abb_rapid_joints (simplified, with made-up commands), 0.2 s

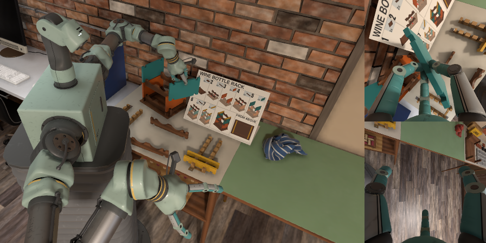R joints 54 82 -26 141 112 -91 137, 407 -306 397, 61 26 -75, 56 -81 18, 142, tips 0 -82 147, 71 41 147, -71 41 147. L joints 123 84 -119 127 -140 98 -53, 424 459 299, 40 19 -89, 39 -92 -2, 6, tips 0 16 148, 6 -6 144, -6 -6 144. Torso joints 497. Base. Camera 323 -710 1020, 7 76 -64, 100 -4 6
T_ROB_R: MoveAbsJ [54.1,82.1,-26.4,141.1,112.4,-91.3,136.7], v10, fine, tool0;
T_ROB_R: g_MoveTo 142.1;
T_ROB_R: Set_thumb [0.0,-81.8,146.7];
T_ROB_R: Set_index [70.7,40.8,146.7];
T_ROB_R: Set_middle [-70.7,40.8,146.7];
T_ROB_L: MoveAbsJ [123.1,84.4,-119.1,127.3,-139.9,97.5,-53.1], v10, fine, tool0;
T_ROB_L: g_MoveTo 5.6;
T_ROB_L: Set_thumb [0.0,15.9,147.6];
T_ROB_L: Set_index [5.8,-5.9,143.7];
T_ROB_L: Set_middle [-6.0,-5.7,144.0];
Set_torso [496.8];
Set_base [0.0,0.0,0.0];

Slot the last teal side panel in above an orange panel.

T_ROB_L: MoveAbsJ [123.9,89.8,-117.5,120.8,-144.6,104.5,-57.6], v300, fine, tool0;
T_ROB_L: g_MoveTo 9.6;
T_ROB_L: Set_thumb [0.0,-12.2,130.6];
T_ROB_L: Set_index [-1.2,13.0,133.7];
T_ROB_L: Set_middle [2.1,13.2,133.9];
Set_base [0.1,-0.1,0.0];
